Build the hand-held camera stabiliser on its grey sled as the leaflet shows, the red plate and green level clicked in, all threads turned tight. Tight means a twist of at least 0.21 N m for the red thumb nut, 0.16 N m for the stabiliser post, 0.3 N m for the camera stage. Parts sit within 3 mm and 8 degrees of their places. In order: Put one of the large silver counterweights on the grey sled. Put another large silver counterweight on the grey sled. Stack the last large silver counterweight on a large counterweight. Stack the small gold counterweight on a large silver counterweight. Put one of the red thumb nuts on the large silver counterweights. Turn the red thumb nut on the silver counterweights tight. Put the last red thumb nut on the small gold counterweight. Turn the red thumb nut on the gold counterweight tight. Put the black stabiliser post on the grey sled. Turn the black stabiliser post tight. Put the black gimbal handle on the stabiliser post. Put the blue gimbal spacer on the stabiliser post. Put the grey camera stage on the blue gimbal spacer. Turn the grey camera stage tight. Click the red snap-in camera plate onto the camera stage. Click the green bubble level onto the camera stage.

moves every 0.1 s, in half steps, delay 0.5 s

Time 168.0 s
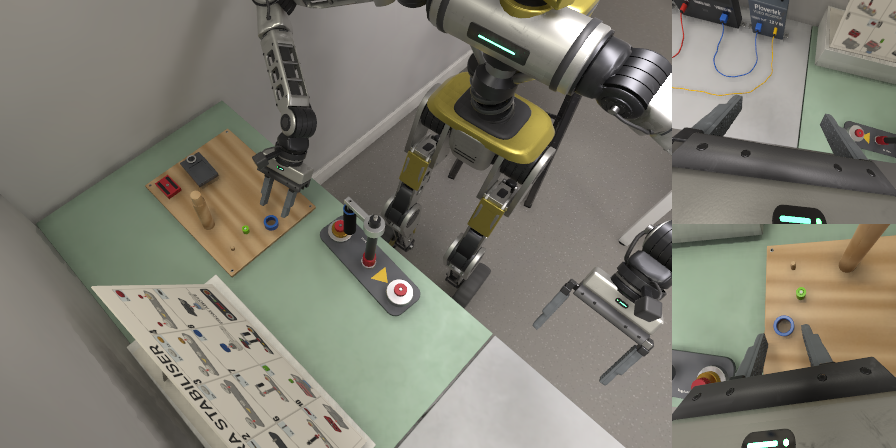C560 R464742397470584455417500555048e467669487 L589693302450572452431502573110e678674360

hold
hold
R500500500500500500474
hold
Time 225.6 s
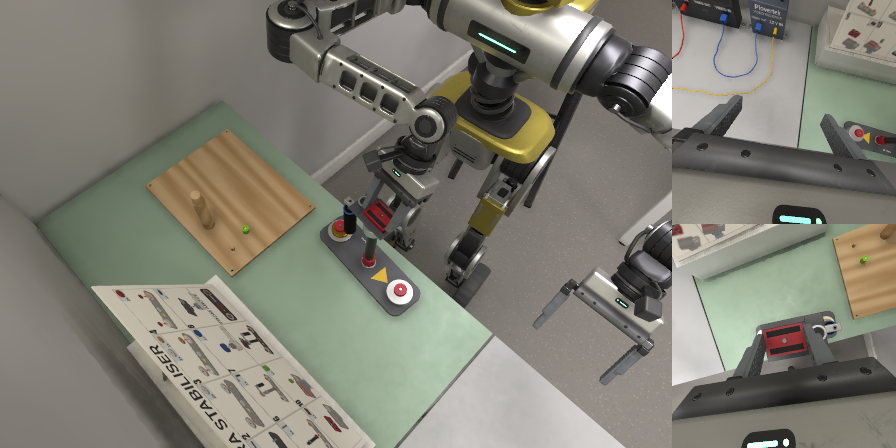C560 R518695365467591473437500578053e481642426 L589693302450572452431502573110e679673360

hold
hold
hold
hold
R490478485
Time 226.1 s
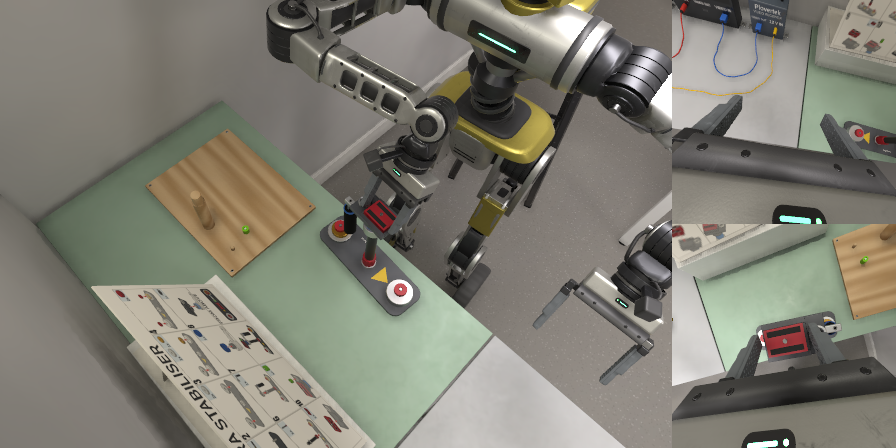C560 R518695365467590473437500578066e481642426 L589693302450572452431502573110e679673360

R479460472500500500464
R465468473500498500500
R450488483499496502500
R430510501498494503500
R418532518498492503500
R410548532495490504500
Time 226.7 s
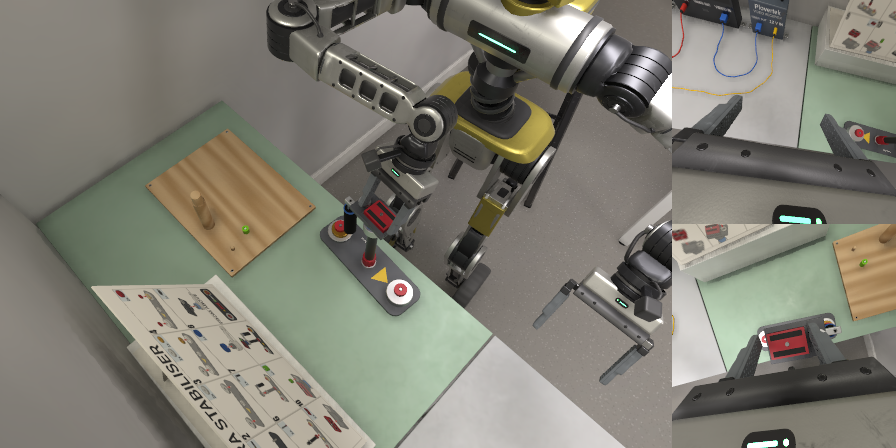C560 R516691362467591473437500578060e481640426 L589693302450572452431501573110e679673360

R405556540495490504500e454522584
R406558543495490504500
R406556543495490504500
R406558543496490502500
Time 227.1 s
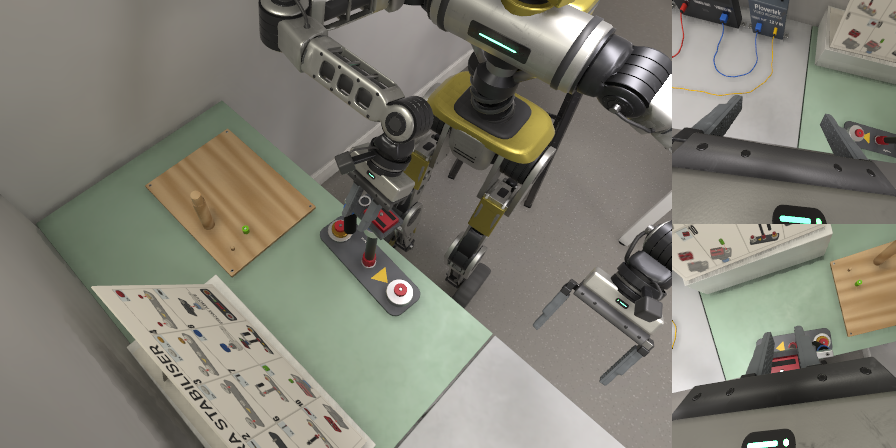C560 R502692362467590471434500575030e475641434 L589693302450572452431501573110e679673360

R406558543496490502500
R406558543495490504500
R409558542495492504500e494520570
R419560541495492504500e498516559
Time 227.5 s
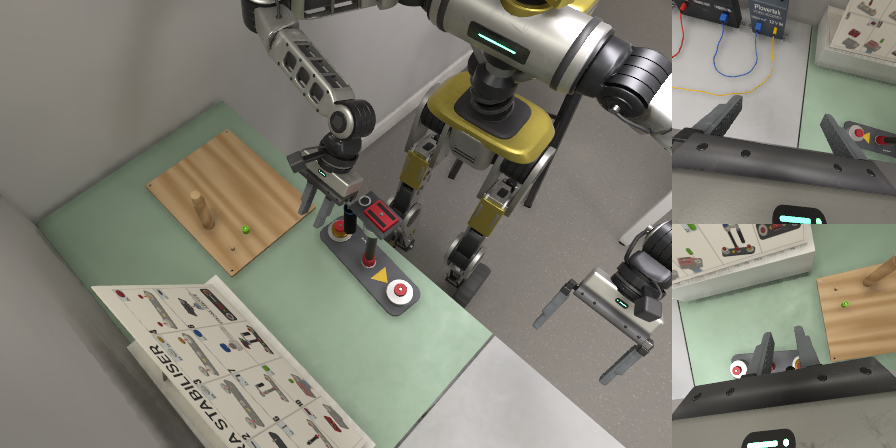C560 R482705371466587465428500569030e466647453 L589693302450572452431501573110e679674360

R434562538495490504500e501516547
R450570538
R466572536499498502500
R482566531
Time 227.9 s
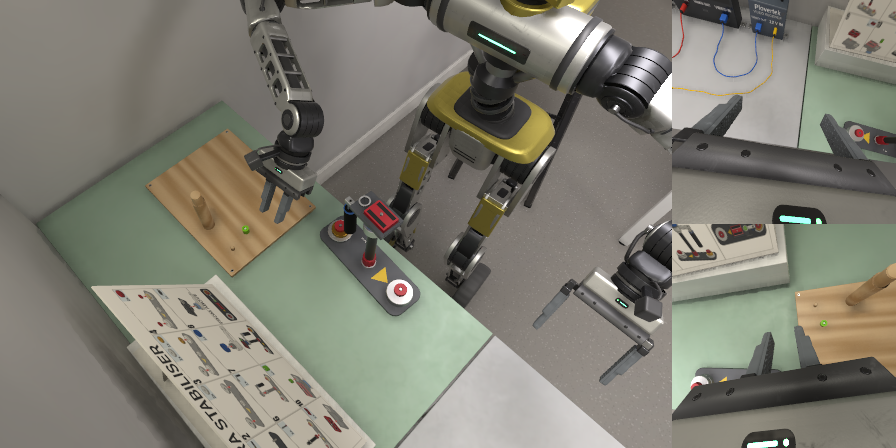C560 R461717380467586460423500564030e463653470 L589693302450572452431502573110e679674360

R493554524
R498538515
R499524509
R502512504
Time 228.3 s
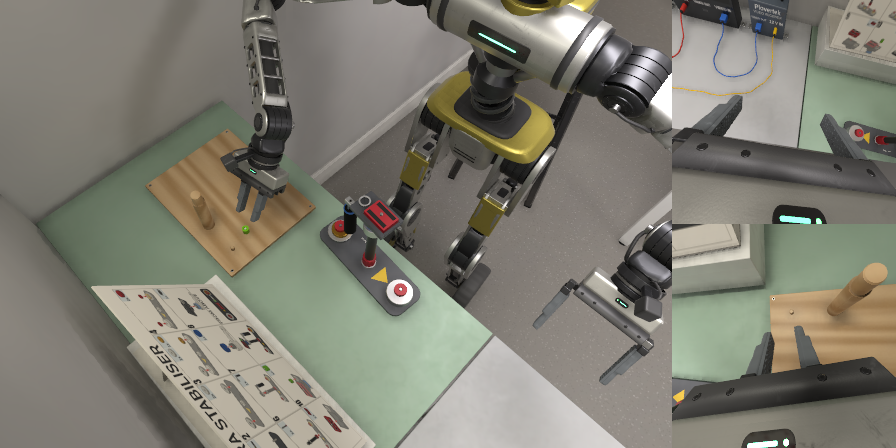C560 R450732388467584457420500560030e464658478 L589693302450572452431501573110e679674360

R502504501
hold
hold
R493518492
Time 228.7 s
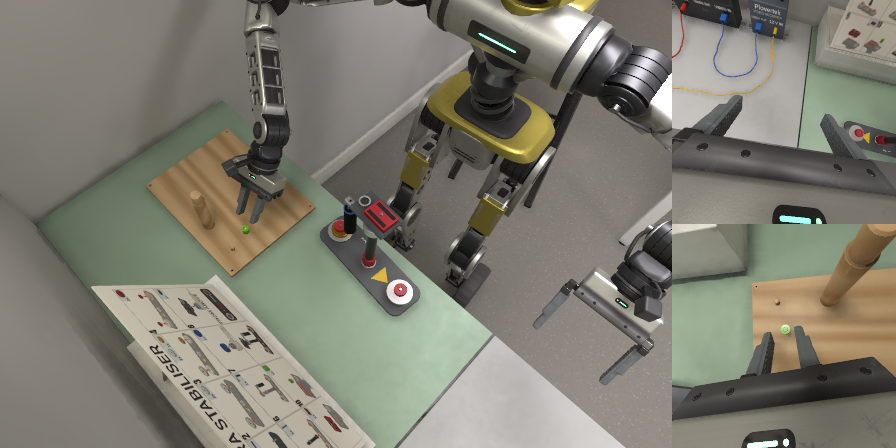C560 R449741392467584457420500560030e464661479 L589693302450572452431501573110e679674360

R487536483
R488538481
R490526485e502510476
R493514492e501502487
Re500500496
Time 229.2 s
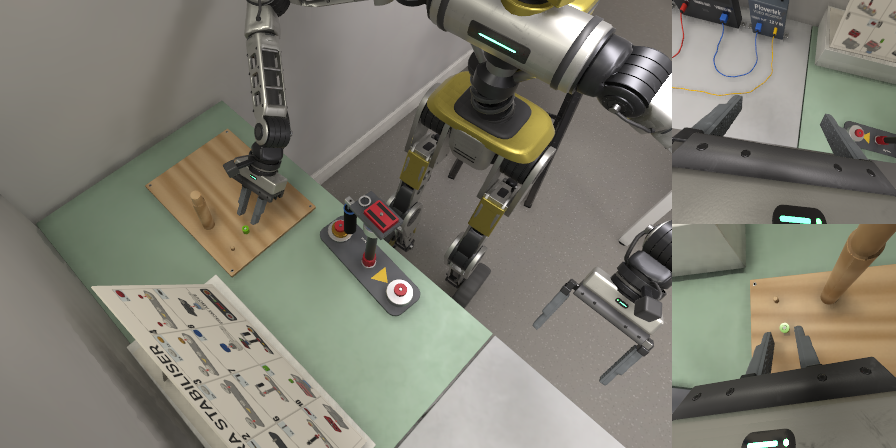C560 R449742392467584457420500560030e465662478 L589693302450572452431502573110e679673360

hold
hold
R500500500500500500470
hold
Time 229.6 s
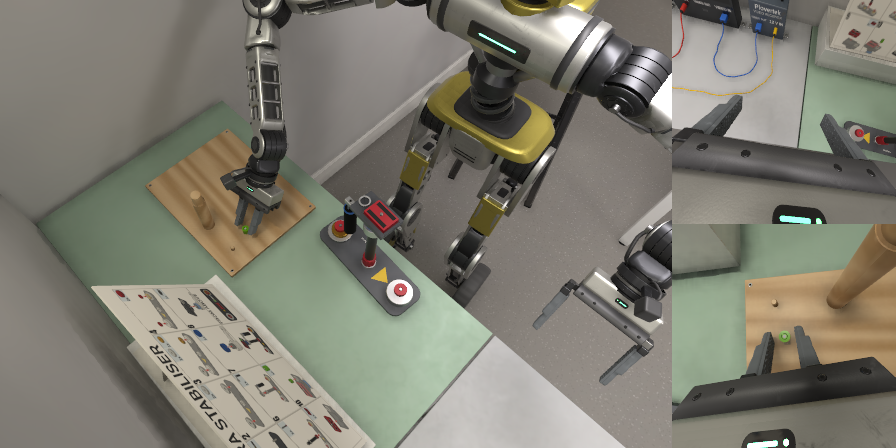C560 R447749388467584457420500560030e465665473 L589693302450572452431502573110e679673360

hold
hold
hold
hold
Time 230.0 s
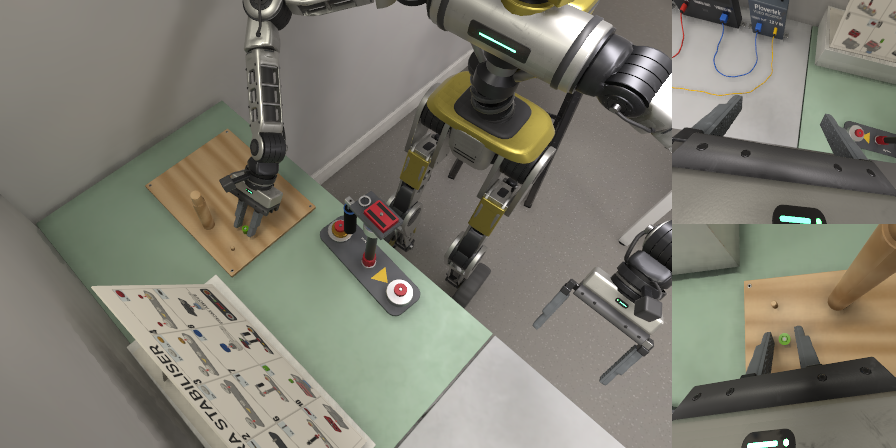C560 R446749388467584457420500560018e465665473 L589693302450572452431502573110e679673360

R504470500
R514436499500496500500
R535414495500482500500
R559410490500468500500e494454527
R581406487500460500500e495450520
R596406486500454500500
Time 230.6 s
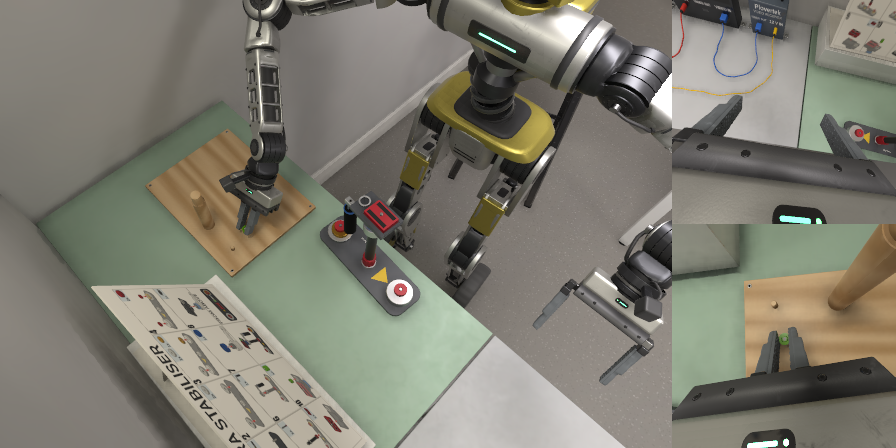C560 R447747388467584457420500560014e465664474 L589693302450572452431502573110e679673360

R600408486501452498500
R600412486501454498500
R599412485500454500500
R599412485500452500500
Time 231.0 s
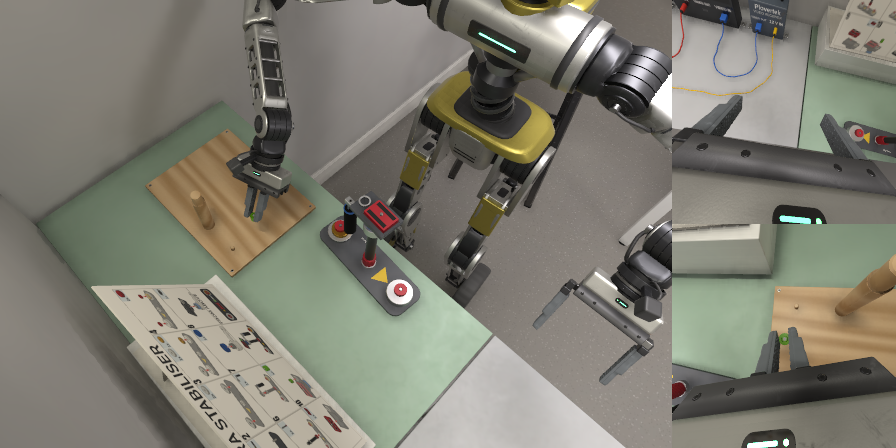C560 R458728386476584451410500543014e464655480 L589693302450572452431502573110e679673360

R600410486501452498500e501458475
R602414487501454498500e501454470
R597430488500456500500
R584452490500458500500
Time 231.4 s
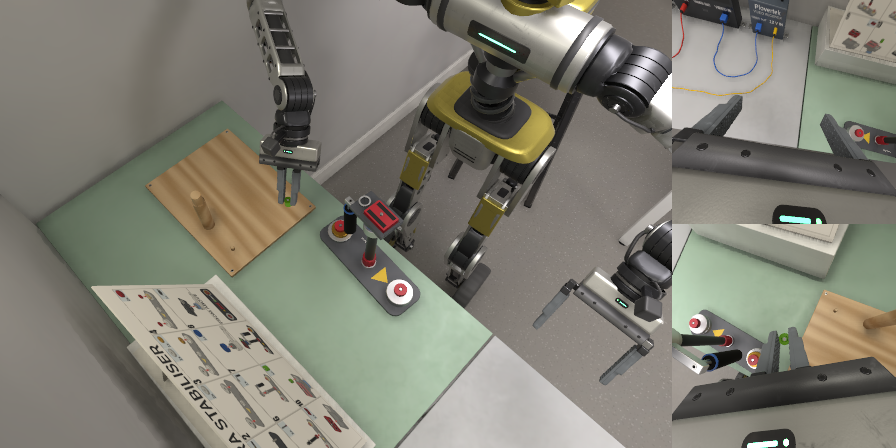C560 R480708383494584446400500510014e463647481 L589693302450572452431502573110e679673360

R558478492501474498500
R536502493
R519512495
R510512499
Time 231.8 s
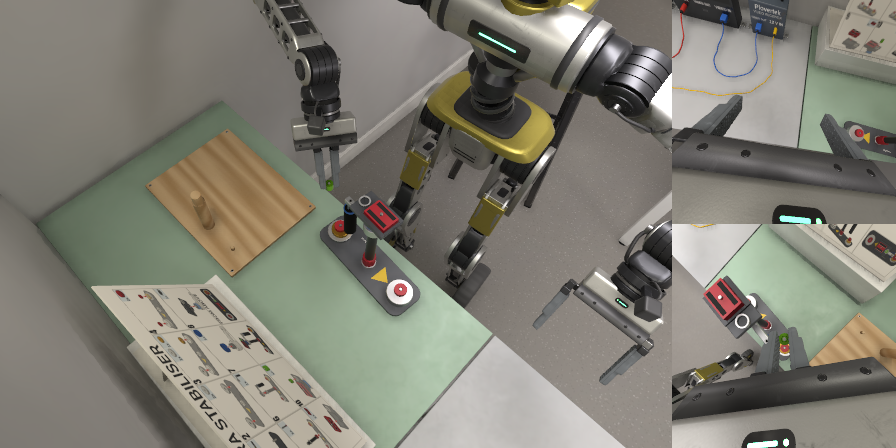C560 R501690381513584447403500476014e464639475 L589694302450572452431501573110e679674360

R503508499
hold
hold
R500500500
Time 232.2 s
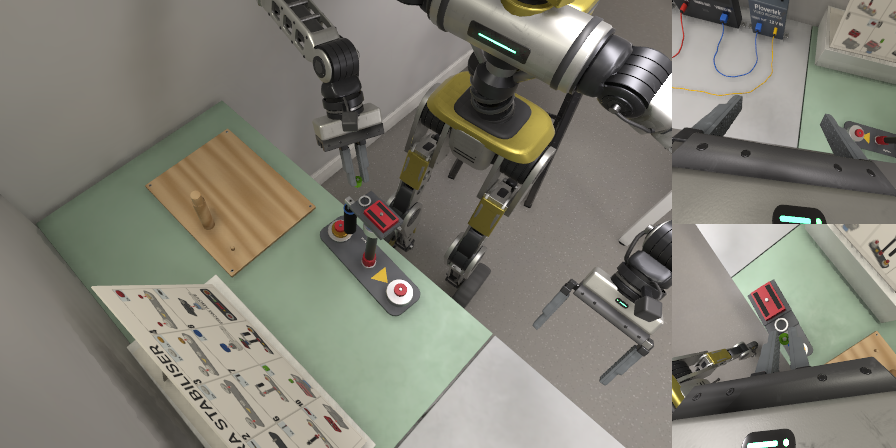C560 R510689379519584449406500465014e464638470 L589693302450572452431502573110e679674360

hold
hold
hold
hold
hold
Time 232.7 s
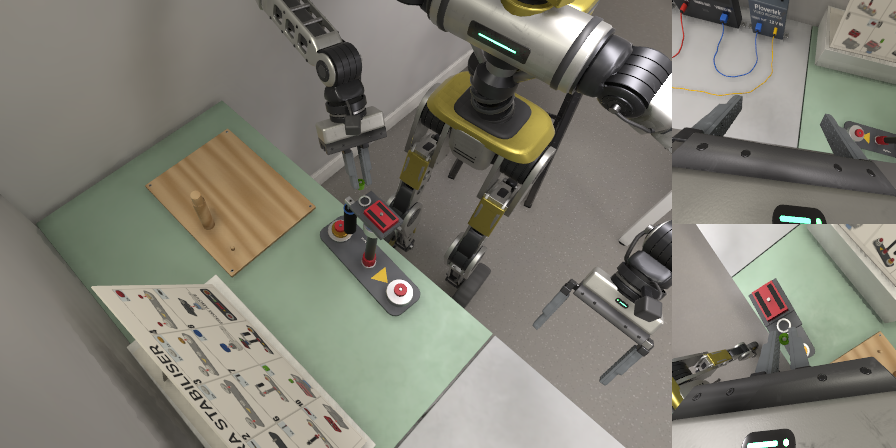C560 R511690379519584449406500465014e464638469 L589693302450572452431502573110e679674360

R504504489
R508506477
R509506475
R508504482
R506504490
R501502494
hold
R501502498
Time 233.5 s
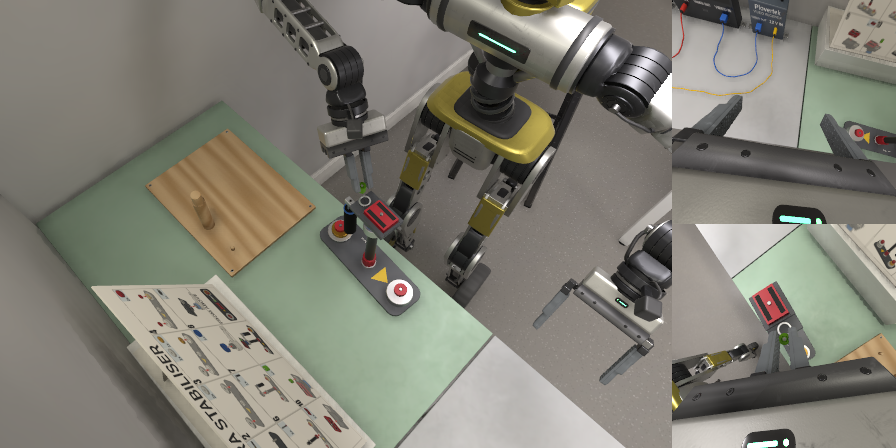C560 R512690376519584449406500465014e464638465 L589693302450572452431501573110e679674360

R501508498
R500514500
R500516500
R500516500
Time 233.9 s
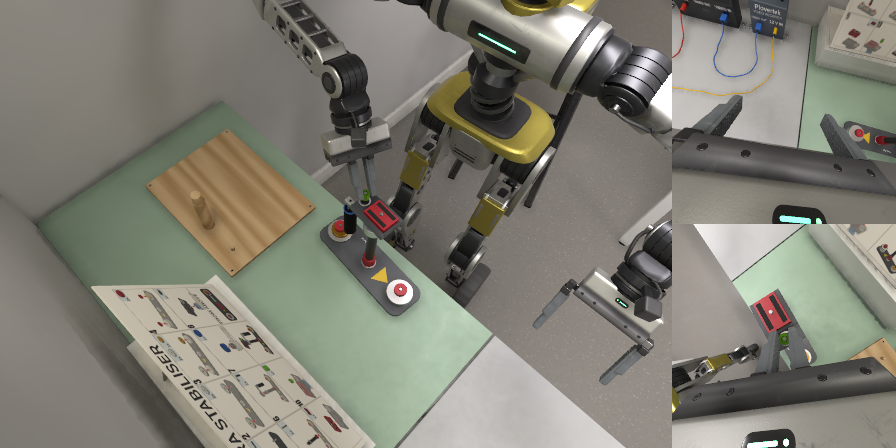C560 R513691374519584449406500465014e465638463 L589693302450572452431502573110e679674360

R500510500
hold
hold
R500510500
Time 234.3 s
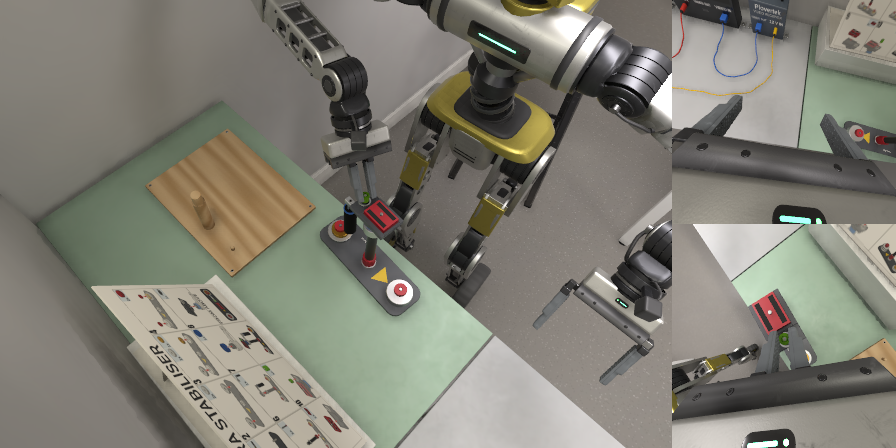C560 R513693374519584449406500465014e464640463 L589693302450572452431502573110e679674360

R500516500
R500524500
R500528500
R500528500
hold
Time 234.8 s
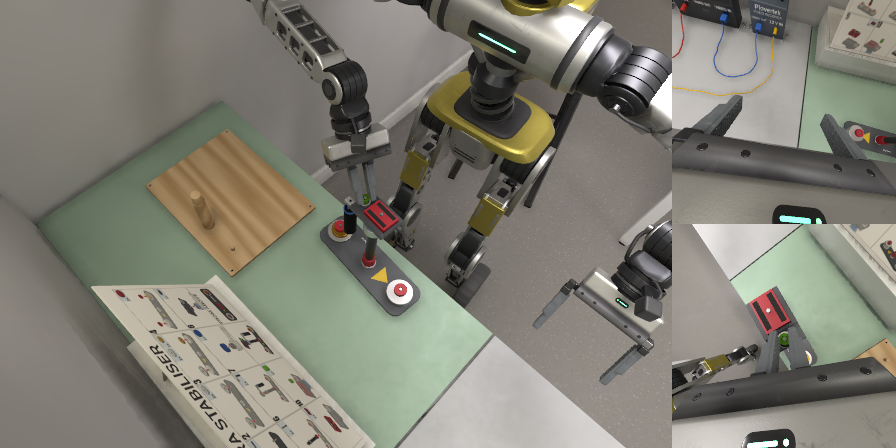C560 R513694374519584449406500465014e464640463 L589693302450572452431502573110e679674360

hold
R500520500
R500512500
R500502500
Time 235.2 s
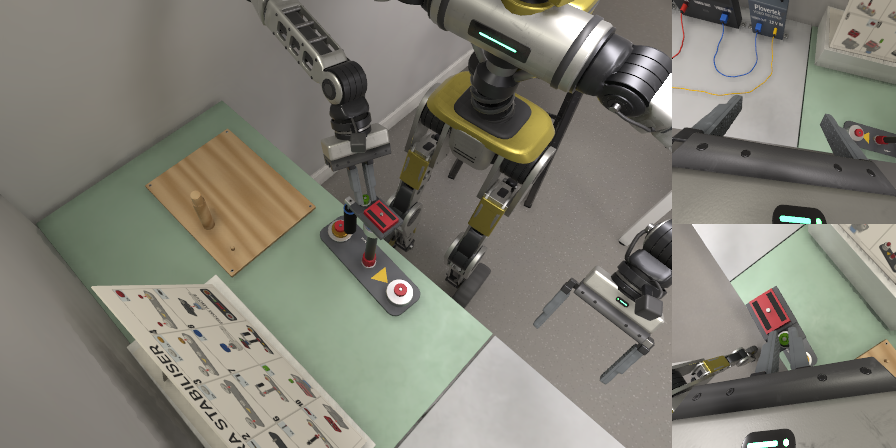C560 R513695374519583447406500465014e464641463 L589693302450572451431502573110e679674360

R500496500e503486495
R500494500e502488497
hold
hold
hold
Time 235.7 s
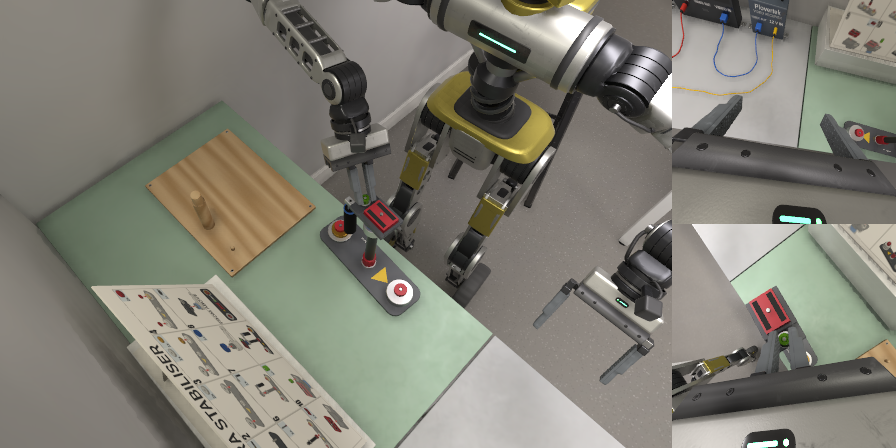C560 R513695374520583448406500465014e464641463 L589693302450572452431501573110e679674360

R500496500
R500500500
hold
hold
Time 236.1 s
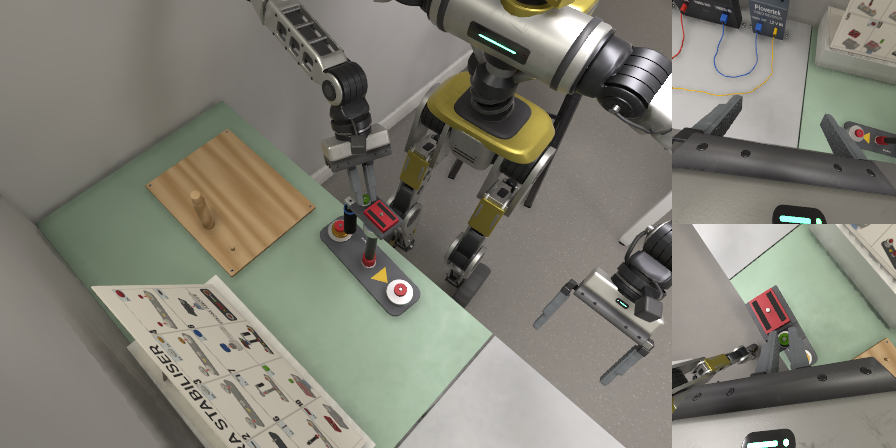C560 R513695374519584449406500465014e464640462 L589693302450572452431502573110e679674360

R500500500500500500510
R500500500500500500506
hold
hold
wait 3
